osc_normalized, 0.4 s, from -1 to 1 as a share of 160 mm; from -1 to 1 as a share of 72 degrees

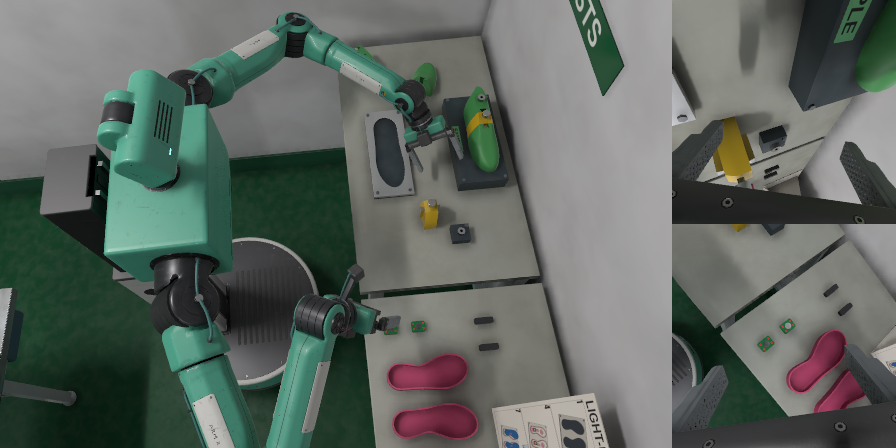R 441 -275 1096, 49 19 -85, 79 -50 34, 110. L 701 176 905, 38 -58 -72, 87 -5 50, 110. Base. Camera 391 -539 2203, 0 40 -92, 99 -11 -5

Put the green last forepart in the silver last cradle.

[0.000, 0.000, 0.000, 0.000, 0.000, 0.000, -1.00, 0.086, 0.849, -0.165, 0.483, -0.017, -0.053, -1.00, 0.000, 0.000, 0.000]
